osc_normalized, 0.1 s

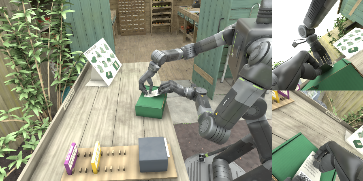R 497 -1 948, -21 6 -98, 96 22 -19, 7, tips 15 34 124, 21 56 124, 4 56 123, -12 58 121, -27 62 109. L 421 -10 964, 88 5 -47, -47 -2 -88, 0, tips 15 -38 125, 21 -50 125, 4 -51 125, -12 -50 122, -28 -49 109. Base. Camera 264 904 1519, 28 -81 -51, -96 -29 -5

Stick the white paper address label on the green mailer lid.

[0.000, 0.000, 0.000, 0.000, 0.000, 0.000, 0.79, 0.000, 0.000, 0.000, 0.000, 0.000, 0.000, 0.000, 0.008, 0.002, 0.000, 0.000, 0.000, 0.000, 0.000, 0.000, 0.000, 0.000, 0.000, 0.000, 0.000, 0.000, 1.00, 0.000, 0.000, 0.000, 0.000, 0.000, 0.000, 0.000, 0.000, 0.000, 0.000, 0.000, 0.000, 0.000, 0.000, 0.000, 0.000, 0.000, 0.000]
